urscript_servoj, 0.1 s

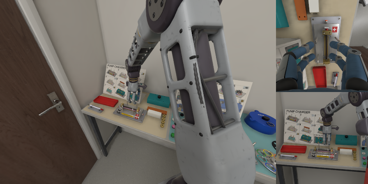R joints -2 26 104 -1 50 -137, 817 19 128, 0 -1 -100, -76 64 -1, 39, tips 18 -27 147, 18 28 146, -18 27 147, -18 -27 147. Torso joints 410. Base. Head -18 33. Camera 296 162 541, 80 -26 -54, -31 -95 0
servoj([-0.0398, 0.4585, 1.8166, -0.0113, 0.8676, -2.3940])
rq_move(177)
set_thumb([0.018, -0.027, 0.147])
set_index([0.018, 0.028, 0.146])
set_middle([-0.018, 0.027, 0.147])
set_ring([-0.018, -0.027, 0.147])
set_torso([0.410])
set_base([0.000, 0.000, 0.0000])
set_head([-0.3186, 0.5739])

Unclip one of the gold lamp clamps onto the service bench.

servoj([-0.1243, 0.5267, 1.6977, -0.0046, 0.9150, -2.3141])
rq_move(175)
set_thumb([0.018, -0.028, 0.146])
set_ring([-0.018, -0.028, 0.147])
set_base([0.000, 0.000, 0.0003])
set_head([-0.3163, 0.5740])
